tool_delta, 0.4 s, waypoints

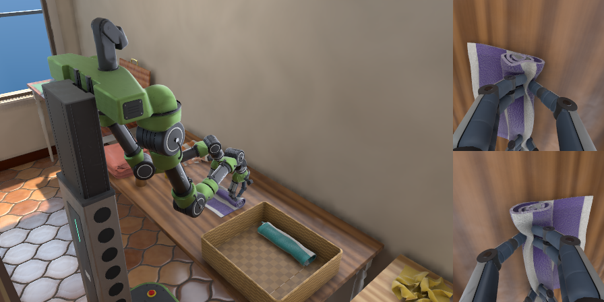R 60 1088 1512, -17 98 -14, -74 -22 -63, 8, tips 0 -12 147, 12 13 147, -12 13 148. L -46 1089 1626, -17 98 -15, 74 22 63, 3, tips 0 8 146, 12 -11 147, -12 -12 147. Base. Camera 1920, 0 48 88, 100 -1 0

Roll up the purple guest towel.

R500502500507500500492t500502499i500491499m500497499 L500498500493500500498t500499499i500508499m500509499 B500500500
